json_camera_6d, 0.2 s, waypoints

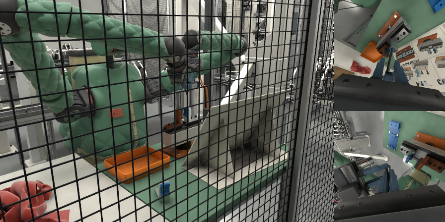R 72 -107 1123, 25 49 84, -23 87 -43, 4. L 78 -100 1161, -13 98 -15, 94 8 -33, 25. Camera 1310, -2 -96 -28
{"right": {"position": [0.072, -0.107, 1.123], "rotation": [0.938, 0.086, -0.335, -0.235, 0.870, -0.434], "gripper": 0.004}, "left": {"position": [0.078, -0.100, 1.161], "rotation": [0.310, 0.188, 0.932, 0.941, 0.078, -0.328], "gripper": 0.025}}

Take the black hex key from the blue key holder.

{"right": {"position": [0.068, -0.106, 1.119], "rotation": [0.946, 0.056, -0.318, -0.215, 0.843, -0.493], "gripper": 0.000}, "left": {"position": [0.083, -0.124, 1.166], "rotation": [0.319, 0.182, 0.930, 0.938, 0.078, -0.337], "gripper": 0.025}}
